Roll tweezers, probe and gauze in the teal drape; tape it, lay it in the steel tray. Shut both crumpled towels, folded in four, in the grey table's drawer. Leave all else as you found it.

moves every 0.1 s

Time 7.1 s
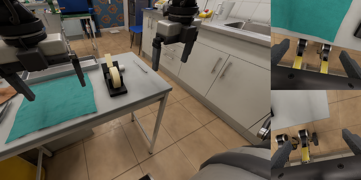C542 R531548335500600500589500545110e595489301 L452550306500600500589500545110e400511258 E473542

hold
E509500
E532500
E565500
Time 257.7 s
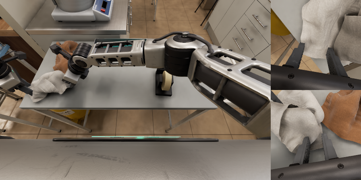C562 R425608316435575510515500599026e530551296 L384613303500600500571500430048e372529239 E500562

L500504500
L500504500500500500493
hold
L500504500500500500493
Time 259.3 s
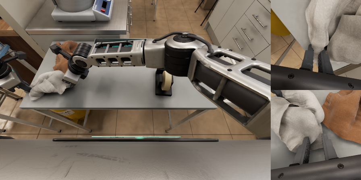C562 R425608316435575510515500599026e530551296 L384613304500600500571500430011e372529239 E500562

L499504499500500500495
L500504499500500500495
hold
hold
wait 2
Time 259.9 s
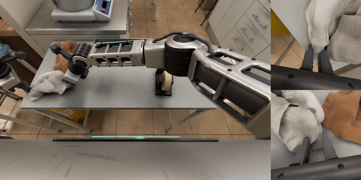C562 R425608316435575510515500599026e530551296 L384613304500600500571500430011e372529239 E500562

R501498500500500500504 L500502499
R502496500 L500499499
R504492500 L500495499
R505489500 L500490500
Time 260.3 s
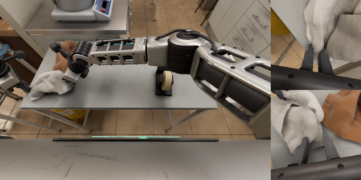C562 R427605316435576510515500599030e531550296 L385611303500600500571500430011e372528238 E500562

R508486500 L501484501
R511483500500499500510 L502480501
R515480500 L503476500
R518479499 L504472500500501499500
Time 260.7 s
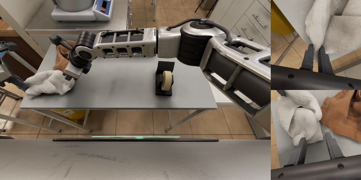C562 R432597316435575510514499599040e537546300 L385601304500600500571500429011e372527236 E500562

R522479500499499501500 L505469501501504499500
R525480500499498501500 L507468502503507499500
R529481500500498501500e532488507 L509468502505508498500
R530482500500498502500e535489505 L510467502505508498500
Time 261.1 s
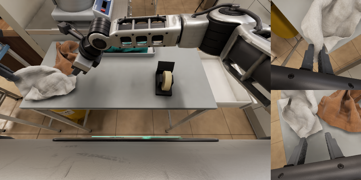C562 R444588316433574508512500599040e550541303 L389587304503600506563503423011e371525232 E500562

R531484500500498502500e535491503 L511468502504508498500
R531485501 L513468502504509498500
R530487501500498501500 L513468503505509498500
R529488500500498502510 L514469503505508498500
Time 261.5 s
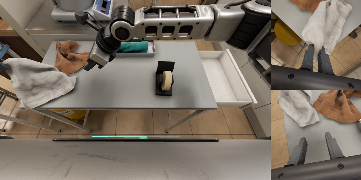C562 R456582316432573506509500600040e565538304 L394574305506599512554507416011e371523229 E500562

R527489500500498502500 L515470503505509497500
R525491500500498502500 L515469504506510497500
R523492500500497502500 L516469504506510497500
R523492500500497502500 L517469504506510497500
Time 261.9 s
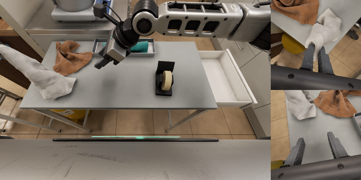C562 R469577316429570504505500600050e578537302 L401558307513597520540513409011e371523230 E500562

R522493501500498502500 L518470505506511497500
R521493500500498502500 L519470505506511497500
R521494500500497501500e520496492 L520471506506510497500
R520495500500497501500 L522473506506510497500
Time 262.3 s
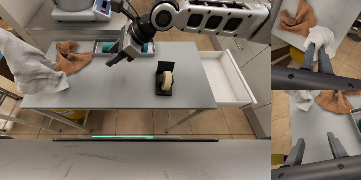C562 R479575316427568501502500600050e588536298 L410545309521594526525521405011e371523234 E500562

R519494500500498502500 L523475506506510496500
R519494500500498502500 L523477506506510496500
R519495500500499502500 L525479506505509496500
R518495500499500503500 L527481506504508496500
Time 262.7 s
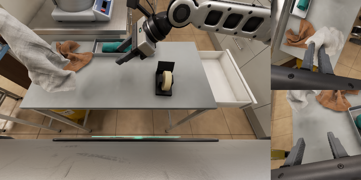C562 R487572316425566500500500600050e596537294 L421535312530590530513527405011e372523241 E500562

R517495500500500503500 L528483506504508496500
R515496500500500502500 L527485506503508496500e504495516
R512496500500500502500 L525487506503506496500
R510497500500500502500 L522490505503505497500
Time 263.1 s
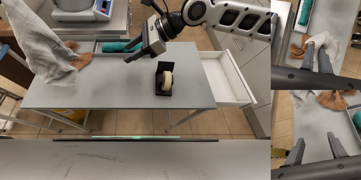C562 R493570316423563500500500600050e602538289 L432529314538587531505531405011e374521249 E500562

R508498500 L517493504502504498500
R506498500500500501500 L513495503501503498500
R504499500 L509497502501502498500
R502499500 L506498501501502499500
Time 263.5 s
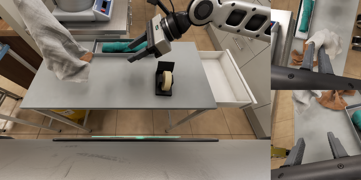C562 R496570316421562500500500600050e605538287 L438527316542585531501534406011e375520254 E500562

R501500500
hold
L500500500
hold
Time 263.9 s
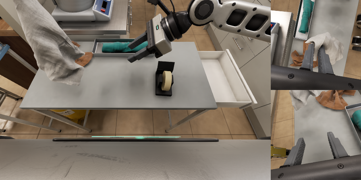C562 R496570316421562500500500600050e605538287 L438527316542585531500534406011e375520254 E500562

hold
hold
hold
hold
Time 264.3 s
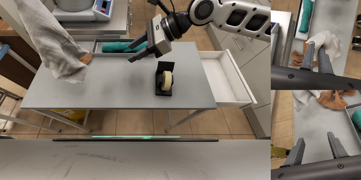C562 R496570316421562500500500600050e605538287 L438527316542585531500534406011e375520254 E500562

hold
hold
hold
hold
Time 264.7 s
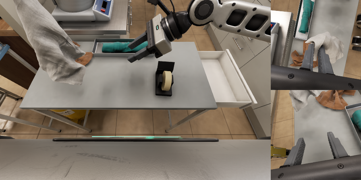C562 R496570316421562500500500600050e605538287 L438527316542585531500534406011e375520254 E500562

hold
hold
hold
hold
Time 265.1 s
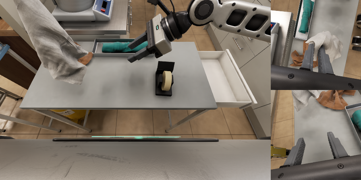C562 R496570316421562500500500600050e605538287 L438527316542585531500534406011e375520254 E500562

hold
hold
hold
hold
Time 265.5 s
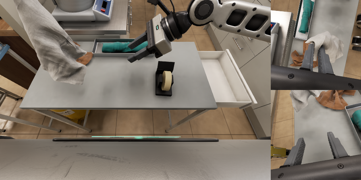C562 R496570316421562500500500600050e605538287 L438527316542585531500534406011e375520254 E500562

hold
hold
hold
hold
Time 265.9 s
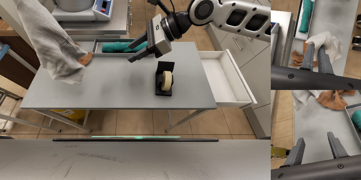C562 R496570316421562500500500600050e605538287 L438527316542585531500534406011e375520254 E500562

hold
hold
hold
hold
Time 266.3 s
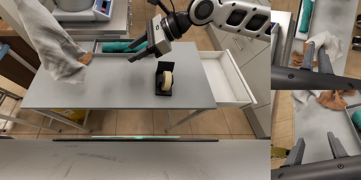C562 R496570316421562500500500600050e605538287 L438527316542585531500534406011e375520254 E500562

hold
hold
hold
hold
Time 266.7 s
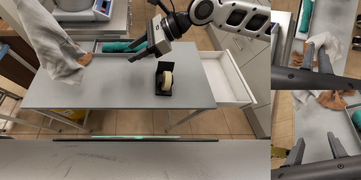C562 R496570316421562500500500600050e605538287 L438527316542585531500534406011e375520254 E500562

hold
hold
hold
hold
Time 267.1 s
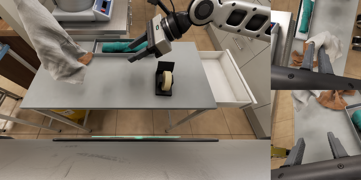C562 R496570316421562500500500600050e605538287 L438527316542585531500534406011e375520254 E500562

hold
hold
L500500500499499499500
L500500500499498499500
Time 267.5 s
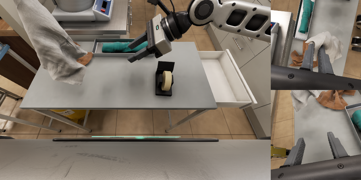C562 R496570316421562500500500600050e605538287 L438527316543585531501533406011e375520254 E500562

L500499500498497499500
L500499500498497499500
L500500500498496498500
L500500500497494497500
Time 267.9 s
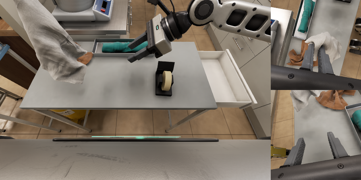C562 R496570316421562500500500600050e605538287 L438527316543585530508530405011e375520254 E500562

L499499500496493497500
L499499500495492497500
L500499500494490496500
L500499500493488495500
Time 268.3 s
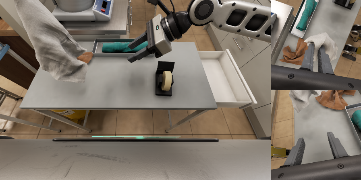C562 R496570316421562500500500600050e605538287 L438526316543585530520523405011e375520254 E500562

L499499500492487495500
L499499500492487494500
L499499500492486494500
L499500500491485494500
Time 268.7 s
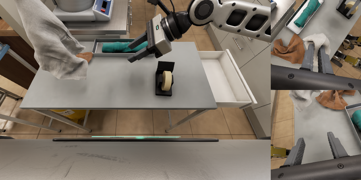C562 R496570316421562500500500600050e605538287 L438526316545585528544506410009e375520254 E500562

L499500500491485494500
L499500500491485494495
L499500500491485494495
L499500500491485494500
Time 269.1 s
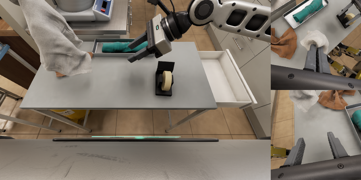C562 R496570316421562500500500600050e605538287 L437526316547584527563489423003e375520254 E500562

L499500500491485494500
L499500500491485495500
L499500500490485495500
L499500500490486494500
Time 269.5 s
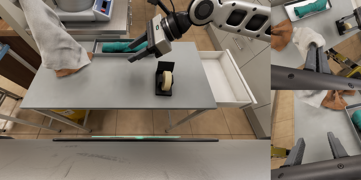C562 R496570316421562500500500600050e605538287 L437526316548584525578473443003e375520254 E500562

L499500500491486494500
L499500500491485495500
L499499500490485495500
L499499500490485494500
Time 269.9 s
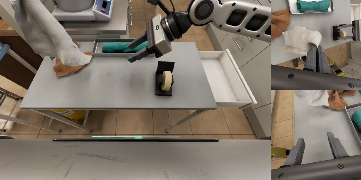C562 R496570316421562500500500600050e605538287 L436526316549584524585459467003e375520254 E500562

L499500500491485494500e499497495
L499500500491485495500
L499500500490485495500
L499501500489486495500
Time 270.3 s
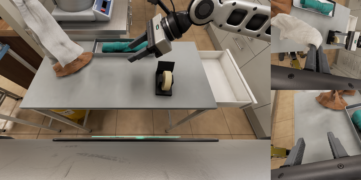C562 R496569316421562500500500600050e605538287 L436525316551583523586450490003e375519252 E500562

L499500500490486495500
L499500500490485495500
L499500500490485495500
L499500500490486495500
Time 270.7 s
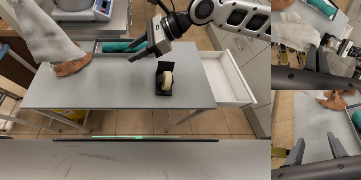C562 R496569316421562500500500600050e605538287 L436526316552582522580444521003e375519252 E500562

L499500500490486495500
L499500500490485495500
L499500500489485495500
L498500500489485495500
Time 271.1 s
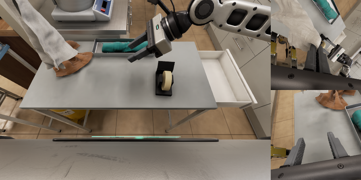C562 R496569316421562500500500600050e605538287 L435526316554582520568444548003e375519252 E500562

L499500500490486496500
L499500500490486496500
L499500500489486496500
L499500500489486496500
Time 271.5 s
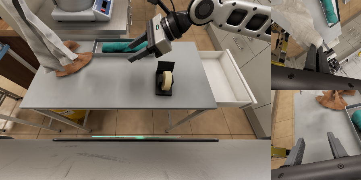C562 R496569316421562500500500600050e605538287 L434526316555582519551450570003e375519252 E500562

L499500500490486496500
L499500500490486496500
L499499500490487496500
L499499500491489496500
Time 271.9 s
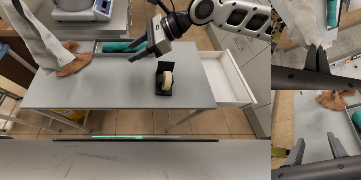C562 R496569316421562500500500600050e605538287 L434525316556581518532459585003e375519252 E500562

L500500500493490497500
L499500500494491497500
L499500500495493498500
L500500500495494498500
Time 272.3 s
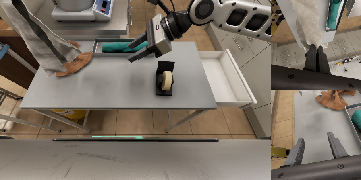C562 R496569316421562500500500600050e605538287 L434526316557580517520466592003e375519252 E500562

L500500500496495499500
L500500500498497499500
L500500500498498499500
L499500500498498499500
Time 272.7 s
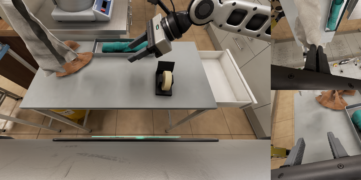C562 R496569316421562500500500600050e605538287 L434526316558580517515470594003e375519252 E500562

hold
L500500500
hold
hold
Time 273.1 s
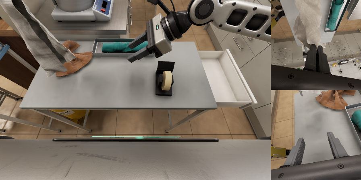C562 R496569316421562500500500600050e605538287 L434526316558580517514470594003e375519251 E500562

hold
hold
hold
hold
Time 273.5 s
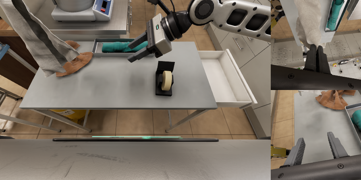C562 R496569316421562500500500600050e605538287 L434526316558580517514470594003e375519251 E500562

hold
hold
hold
hold
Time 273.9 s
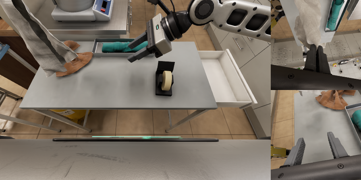C562 R496569316421562500500500600050e605538287 L434526316558580517514470594003e375519251 E500562

hold
hold
hold
hold
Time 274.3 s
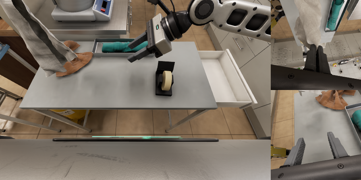C562 R496569316421562500500500600050e605538287 L434526316558580517514470594003e375519251 E500562

hold
hold
hold
hold
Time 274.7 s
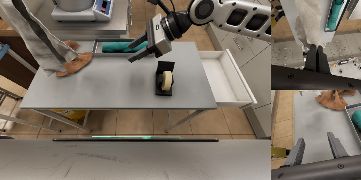C562 R496569316421562500500500600050e605538287 L434526316558580517514470594003e375519251 E500562

R498496497500500502495
R496492494500501504500
R492487490500502507500
R487482486500503511500e504500496
